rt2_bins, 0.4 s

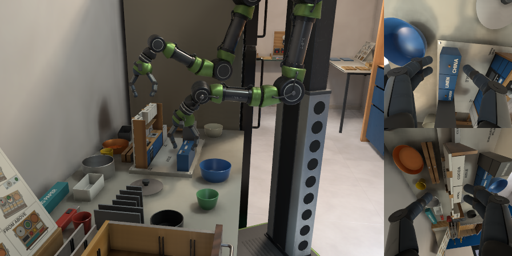R 605 -209 291, 6 26 -96, -87 49 8, 60, tips 0 -39 145, 12 38 147, -12 38 147. L 512 80 129, -1 0 -100, 87 -50 -1, 58, tips 0 38 145, 12 -37 147, -12 -37 147. Base. Camera 932 1297 640, -33 -89 -32, -94 35 0

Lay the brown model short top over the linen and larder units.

0 72 71 101 112 145 34 123 128 128 128 128 128 128 128 128 128 135 201 136 127 126 128 137 128 128 128 128 128 128 128 128 128 128 128 128
